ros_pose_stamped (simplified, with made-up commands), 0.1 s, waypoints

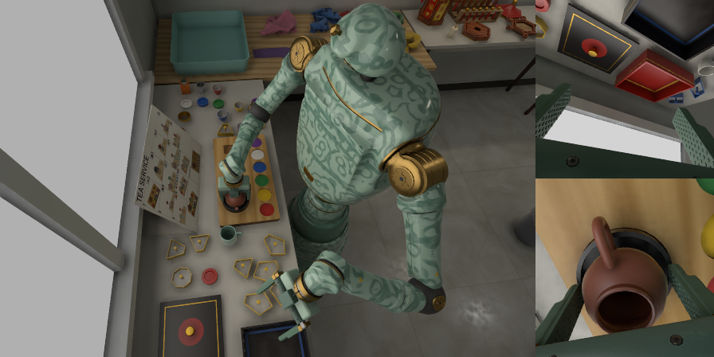R 375 -122 55, 0 0 -100, -92 39 0, 90. L 466 331 270, 64 0 -77, -1 100 0, 110. Base. Camera 559 407 1095, -28 -45 -85, -89 46 4
right_pose: {position: {x: 0.3752, y: -0.1220, z: 0.0551}, orientation: {x: -0.553, y: 0.833, z: 0.000, w: 0.001}}
right_gripper: {position: 0.0901}
left_pose: {position: {x: 0.4662, y: 0.3314, z: 0.2697}, orientation: {x: -0.004, y: 0.940, z: 0.000, w: 0.341}}
left_gripper: {position: 0.1100}
base: {forward: 0.0000, left: 0.0000, turn_left: 0.000}

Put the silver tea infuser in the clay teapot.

right_pose: {position: {x: 0.3745, y: -0.1296, z: 0.1152}, orientation: {x: -0.557, y: 0.831, z: 0.001, w: 0.001}}
left_pose: {position: {x: 0.4666, y: 0.3312, z: 0.2705}, orientation: {x: -0.004, y: 0.940, z: 0.000, w: 0.341}}
base: {forward: 0.0002, left: 0.0000, turn_left: 0.001}
